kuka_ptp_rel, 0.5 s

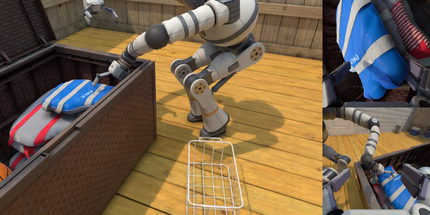R joints 124 52 105 77 146 83 -85, 509 -151 653, -20 88 -43, 96 26 9, 120. L joints 122 7 62 89 33 73 24, 574 18 373, 67 9 -74, -73 -9 -67, 120. Torso joints 124. Camera 700 1130 1010, -28 -78 -56, -94 35 -1

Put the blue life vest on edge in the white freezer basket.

L: PTP_REL {A1 1.54, A2 -0.50, A3 -1.81, A4 3.92, A5 -6.74, A6 6.10, A7 4.98}
L: GRIP(82.1)
